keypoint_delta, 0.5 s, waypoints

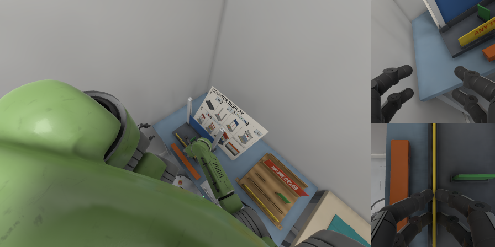R 25 790 248, -20 94 26, 77 -2 64, 0, tips 19 -6 147, 18 10 146, -18 8 146, -18 -7 147. L -231 712 339, 62 52 59, 35 49 -80, 57, tips 19 36 146, 18 -36 146, -18 -36 147, -18 36 146. Base. Camera 839, 0 87 49, 100 0 0

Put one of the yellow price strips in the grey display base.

R503510496495498506495498506t500507497i500490496m500489495r500510496 L500500500502502496499498504t500500500i500500500m500500500r500500500 B500500500
